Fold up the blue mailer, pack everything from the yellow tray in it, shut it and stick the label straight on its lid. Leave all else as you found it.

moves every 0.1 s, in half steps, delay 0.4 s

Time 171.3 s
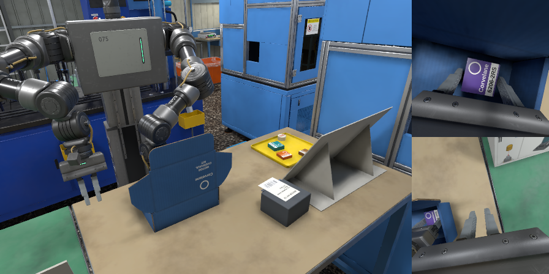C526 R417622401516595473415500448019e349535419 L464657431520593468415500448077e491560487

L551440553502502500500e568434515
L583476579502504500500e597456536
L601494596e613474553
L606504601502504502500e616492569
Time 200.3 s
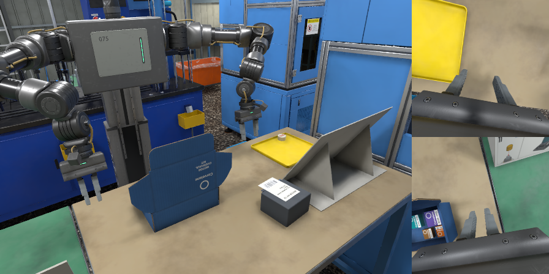C526 R418622401516595473415500448019e349535419 L546634523509599485415500448058e561535583

L608504603
L602510594
L575536569
L545560542
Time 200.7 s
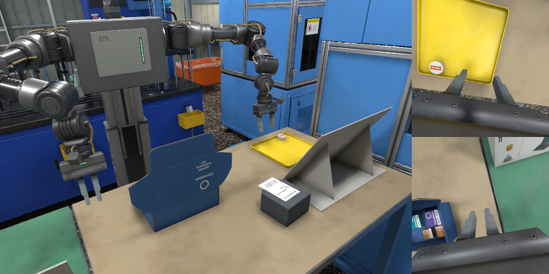C526 R418621401516595473415500448019e349535419 L568635543508598485415499448058e556534605

L517548515
L505522503
hold
L496498501500500498500
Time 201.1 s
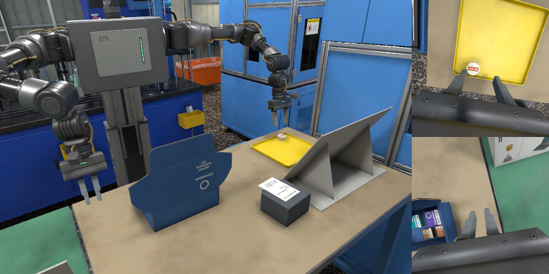C526 R418621401516595473415500448019e349535419 L588638562508598485415499448058e553533613

L498498500
hold
L502512498500500500497
L500532498500498500500
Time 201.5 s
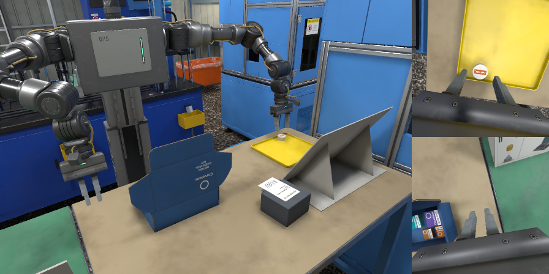C526 R418622401516595473415500448019e349535419 L591644564509599485415500448058e554535610

L500548500
L500552500
L500544500
L498532500
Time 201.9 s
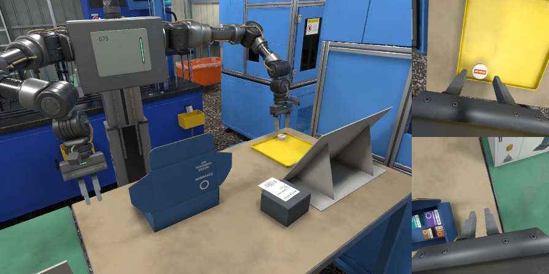C526 R418621401516595473415500448019e349535419 L590644564509598485415500448058e554535610

L498518500500500500474
hold
hold
L500500500
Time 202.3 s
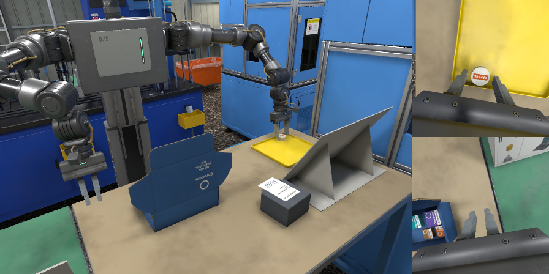C526 R418622401516595473415500448019e349535419 L591655564509598485415500447055e556538604

L500476500
L500434500
L497402496
L490394492
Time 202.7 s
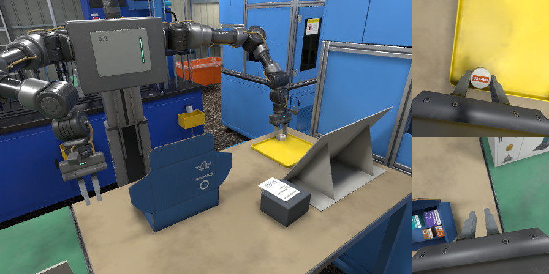C526 R418621401516595473415500448019e349535419 L590657564509598485415500447040e556539602

L473410475
L452438454
L431466430
L413486411
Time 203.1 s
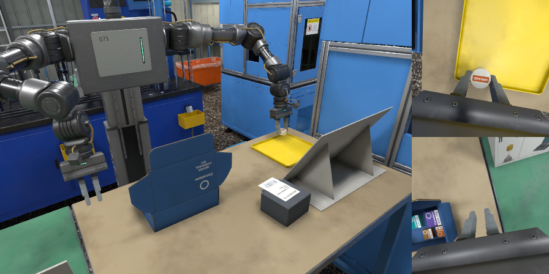C526 R418622401516595473415500448019e349535419 L590646564509598485415500447040e554535609

L401498402
L396502400
L396502400e529512411
L396500400500500500500e528510393
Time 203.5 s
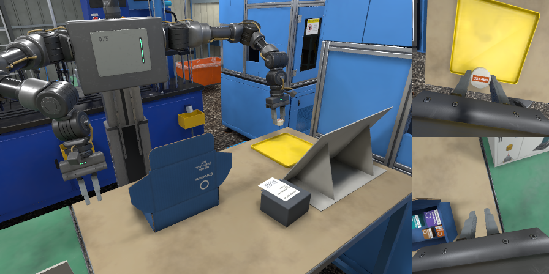C526 R418621401516595473415500448019e349535419 L582632556509598485415500447040e552532613

L398500400e525508379
L396502400
L396502398
L394500399
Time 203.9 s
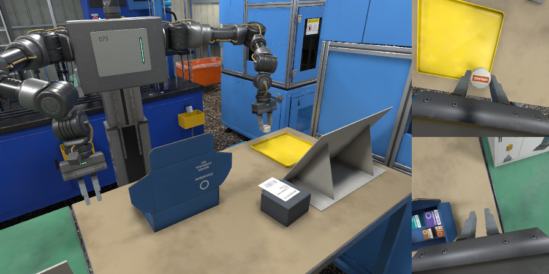C526 R418621401516595473415500448019e349535419 L561632536509598485415500447040e557535600

L396502400
L397502402
L396502400e458510343
L396500400e445506348
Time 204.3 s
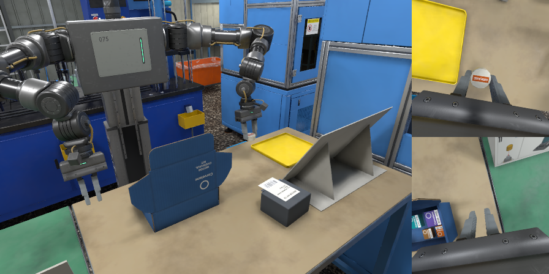C526 R418621401516595473415500448019e349536419 L541633516510598485415500447040e561537574

L396500400e432506354
L395500401e418492357
L396500400e410486367
L398500400e403488381
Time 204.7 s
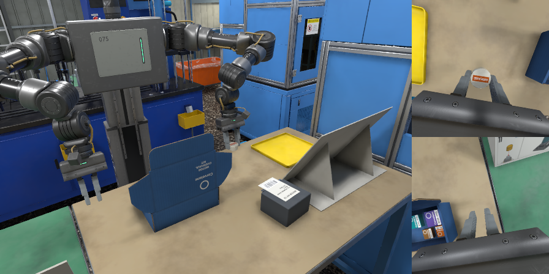C526 R418621401516595473415500448019e349535419 L520633496509598485415500447040e556541543

L402504405
L404510409
L430510434
L465506466
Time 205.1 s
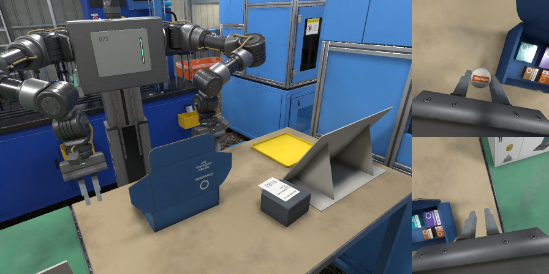C526 R418622401516595473415500448019e349535419 L499633476510598485415500447040e540540514

hold
hold
hold
hold
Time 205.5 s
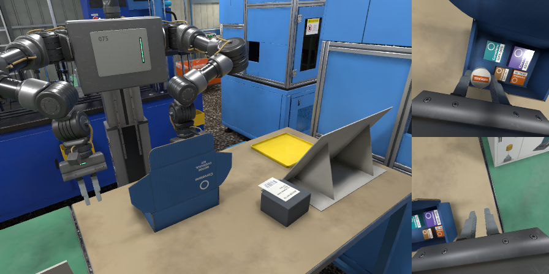C526 R417622401516595473415500448019e349535419 L481635458510599486415501447040e521541497

hold
L498534500
L499568504
L497592507
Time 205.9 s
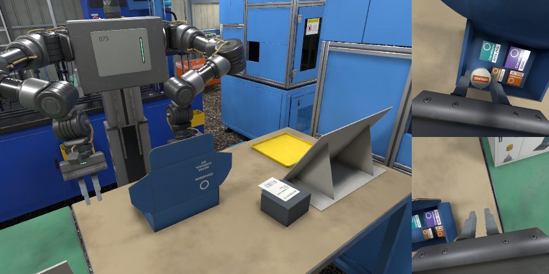C526 R418621401516595473415500448019e349535419 L480635457509598485415500447040e520542496

L499588506
L497568505
L499544504
L498520500
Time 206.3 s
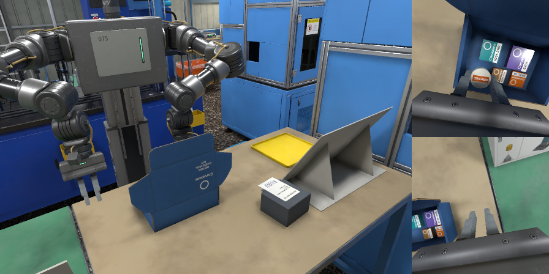C526 R417622401516595473415500448019e349535419 L480642457509599486415500447040e519546496

L500510500500500500511
L500504500
hold
hold
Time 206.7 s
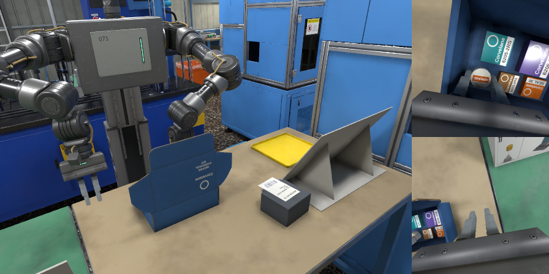C526 R418622401516595473415500448019e349535419 L480656458510598485415500447040e517556497

L500492500
L502448498
L505400493e518428490
L506372491e520408490
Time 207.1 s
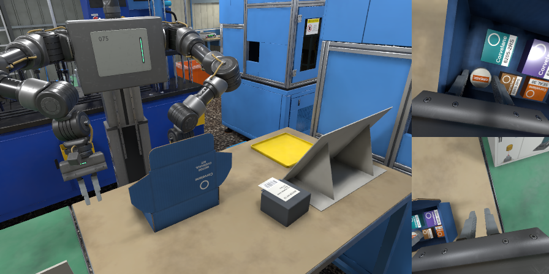C526 R418621401516595473415500448019e349535419 L479657458509598485415500447051e517557497

L505376493e516398491
L501416496e507426493
L502464498
hold
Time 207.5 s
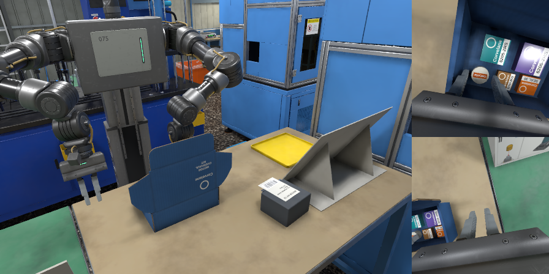C526 R418622401516595473415500448019e349535419 L480648458509598485415500447051e519551497

hold
hold
R500496500e498496500 L500496502e500496500
R498484500e498484500 L498484502e500486500
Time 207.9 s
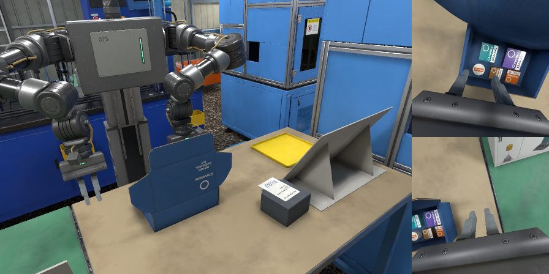C526 R417622401516595473415500448019e349536419 L480631457510598485415500447051e520537495

R500468500e500468500 L500468500e500468500
R500454502e500456500 L500454500e502456500
R500446502e500452500 L500446500e502450502
R498448502e498452500 L500448502e502452502
